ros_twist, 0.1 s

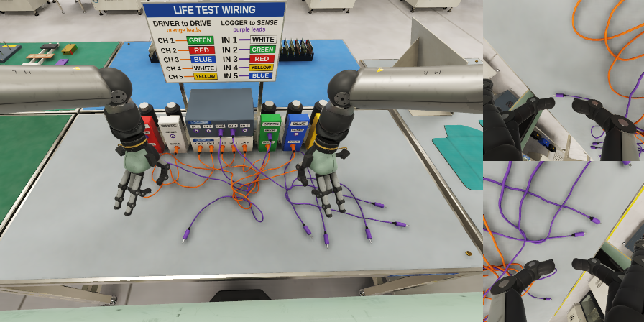R 443 -215 122, -31 11 -94, -88 -41 24, 23, tips 0 -22 129, 23 102 129, 0 20 131, -23 100 131. L 458 245 128, -32 -9 -94, 80 -56 -22, 23, tips 0 21 129, 23 -102 129, 0 -20 130, -23 -101 131. Base. Head -2 53. Camera 130 -2 694, 60 -2 -80, -3 -100 0

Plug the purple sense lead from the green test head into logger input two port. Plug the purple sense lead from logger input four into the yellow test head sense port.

right_twist: {linear: {x: -0.068, y: -0.153, z: -0.044}, angular: {x: 0.06, y: -0.09, z: 1.16}}
right_gripper: {position: 0.023}
right_thumb: {thumb_x: 0.000, thumb_y: 0.000, thumb_z: 0.000}
right_index: {index_x: 0.000, index_y: 0.000, index_z: 0.000}
right_middle: {middle_x: 0.000, middle_y: 0.000, middle_z: 0.000}
right_ring: {ring_x: 0.000, ring_y: 0.000, ring_z: 0.000}
left_twist: {linear: {x: -0.074, y: -0.071, z: -0.028}, angular: {x: -0.02, y: -0.14, z: -1.25}}
left_gripper: {position: 0.023}
left_thumb: {thumb_x: 0.000, thumb_y: 0.000, thumb_z: 0.000}
left_index: {index_x: 0.000, index_y: 0.000, index_z: 0.000}
left_middle: {middle_x: 0.000, middle_y: 0.000, middle_z: 0.000}
left_ring: {ring_x: 0.000, ring_y: 0.000, ring_z: 0.000}
cmd_vel: {linear: {x: 0.000, y: 0.000}, angular: {z: 0.00}}
head: {pan: 0.00, tilt: 0.00}
